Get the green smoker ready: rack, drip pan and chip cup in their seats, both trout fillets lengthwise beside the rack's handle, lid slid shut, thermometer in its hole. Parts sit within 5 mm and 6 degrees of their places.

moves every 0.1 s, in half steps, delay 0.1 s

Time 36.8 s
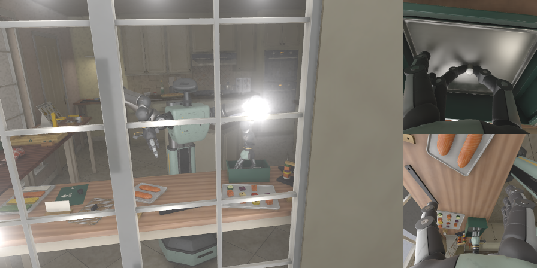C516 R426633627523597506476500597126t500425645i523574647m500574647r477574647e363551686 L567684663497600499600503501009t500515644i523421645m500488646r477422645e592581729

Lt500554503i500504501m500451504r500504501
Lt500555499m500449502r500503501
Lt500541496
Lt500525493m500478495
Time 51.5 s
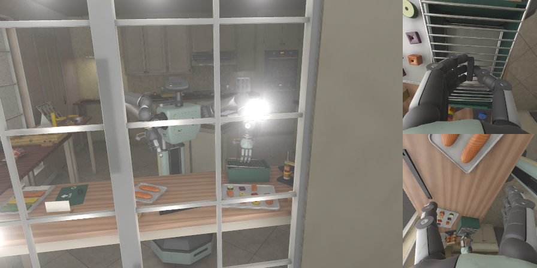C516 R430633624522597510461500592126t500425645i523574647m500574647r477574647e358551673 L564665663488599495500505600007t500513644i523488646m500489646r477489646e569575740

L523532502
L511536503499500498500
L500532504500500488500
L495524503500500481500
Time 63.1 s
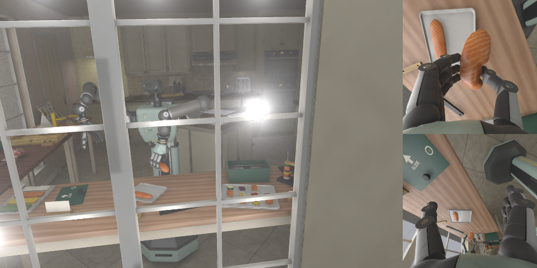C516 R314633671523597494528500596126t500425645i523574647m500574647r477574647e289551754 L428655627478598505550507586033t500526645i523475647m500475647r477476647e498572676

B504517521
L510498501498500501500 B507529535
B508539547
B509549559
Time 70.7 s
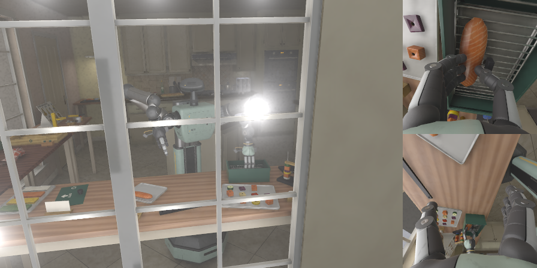C516 R439633634523597506476500597126t500425645i523574647m500574647r477574647e376551693 L567674654500600492495508600015t500517645i523485647m500485647r477485647e595578725

L486504500497512499500t500499500i500501500
L492512503500506500500
L510510505500492500500
L518508505500486500500
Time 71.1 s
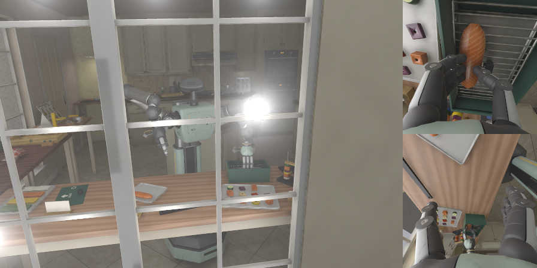C516 R439633634523597506476500597126t500425645i523574647m500574647r477574647e375551693 L565674653500600491499509600011t500515645i523485647m500486647r477485647e594577725

Lt500502500
hold
L505508504500498500500t500503501
hold
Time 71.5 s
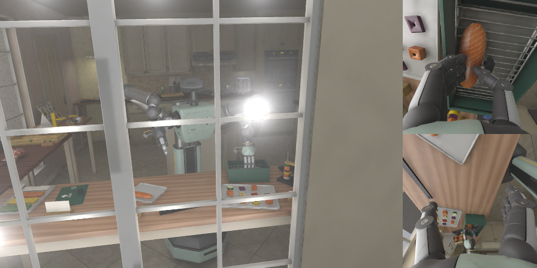C516 R439633634523597506476500597126t500425645i523574647m500574647r477574647e376551693 L567674653501600491494509599011t500515644i523486646m500486647r477485647e595578725

L505506504m500499500
hold
L507506503t500503501i500499500
L510506505
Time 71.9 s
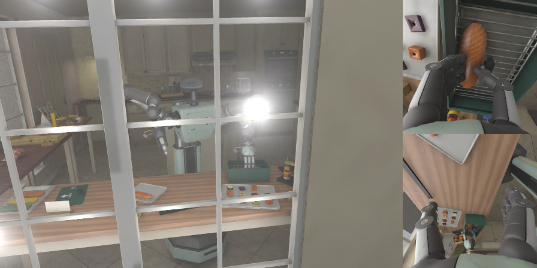C516 R439633634523597506476500597126t500425645i523574647m500574647r477574647e376551693 L567674653500600491494509599012t500515644i523486646m500485647r477485647e595578725

L510506505t500503502
L508504505
Li500499501
Lt500503502
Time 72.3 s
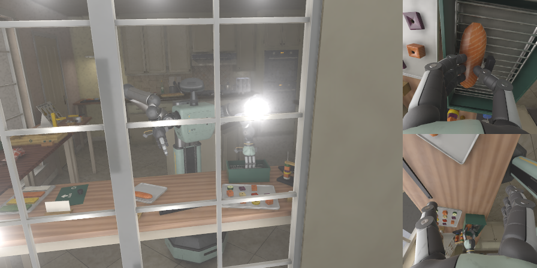C516 R439633634523597506476500597126t500425645i523574647m500574647r477574647e376551693 L568674654501600491494509599013t500516645i523485646m500485647r477485647e595578726

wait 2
L504490507t500507501i500497500m500497500r500497500
L504472510503500501500t500512501i500494500m500494500r500494500
L500446514508500502500t500511499i500491499m500491500r500490500e481466500
L495432515514502500500t500510499i500489500m500489500r500489500
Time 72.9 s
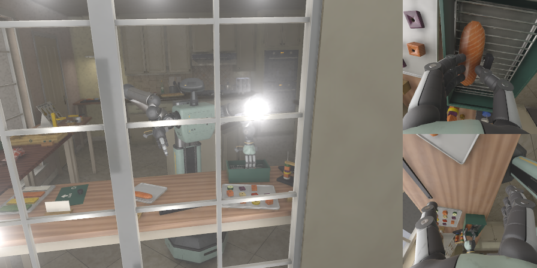C516 R439633633523597506476500597126t500425645i523574647m500574647r477574647e376551693 L569672654500600492494508599020t500521646i523483647m500483647r477483647e595577727

L482450502512516500500t500509499i500488500m500488500r500488500
L471474488506534501500t500509499i500488500m500488500r500489500
L476492484501550502500i500492500m500492500r500492500
L483498487500560500500
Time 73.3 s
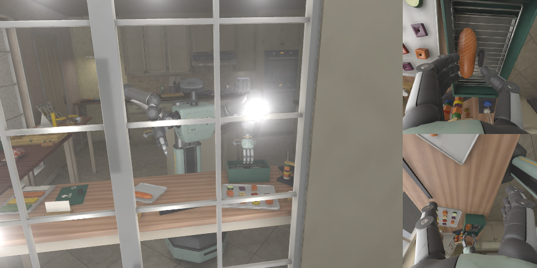C516 R439633634523597506476500597126t500425645i523574647m500574647r477574647e375551693 L565662654500600500507500600044t500531645i523470647m500470647r477470647e588570724

L484498489500564500500e472486485
L482498490500564500500e470484486
L478498488498562501500e472488485
L474500485498564501500
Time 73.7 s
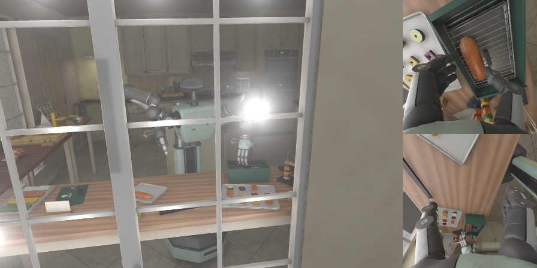C516 R439633634523597506476500597126t500425645i523574647m500574647r477574647e375551693 L561661651500600500551500586052t500535645i523466647m500466647r477466647e583567721

L476498484500564500500
L476498484500564500500
L473498484498564501500
L473500484498564501500
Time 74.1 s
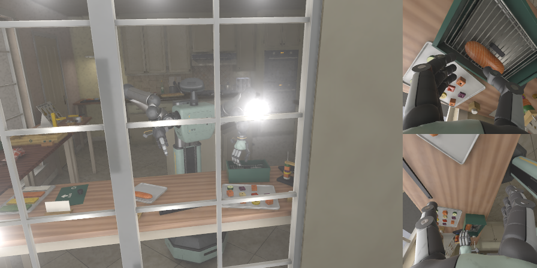C516 R439633633523597506476500597126t500425645i523574647m500574647r477574647e375551693 L555661647500600500586500551052t500536645i523466647m500466647r477466647e576565718

L474500485500564500500
L474500485500564500500
L475498483498564501500
L474498485498564501500e471504483
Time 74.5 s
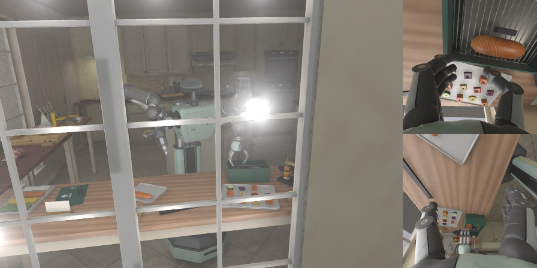C516 R439633634523597506476500597126t500425645i523574647m500574647r477574647e375551693 L549662643500600500600500504052t500536645i523466647m500466647r477466647e569563715

L474498485500564500500e476514480
L474500485500564500500
L476500484500564500500
L474500485500564500500e468508482
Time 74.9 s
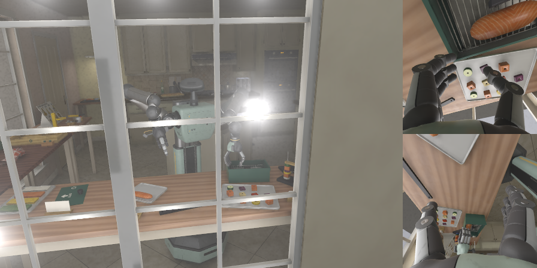C516 R439633633523597506476500597126t500425645i523574647m500574647r477574647e376551693 L543662639500600500590500456052t500536645i523466647m500466647r477466647e563564711

L473498484498564501500e471510483
L474498485498564501500e472514482
L477498486500558500500e473514484
L478500488500552500500e475516483
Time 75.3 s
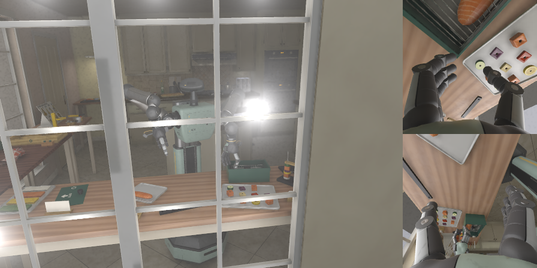C516 R439633634523597506476500597126t500425645i523574647m500574647r477574647e376551693 L537662635500600500558500419052t500536645i523466647m500466647r477466647e556566708

L485500491500540500500e484516486
L491498496500528500500e491516489
L497498499498514501500
L499500503
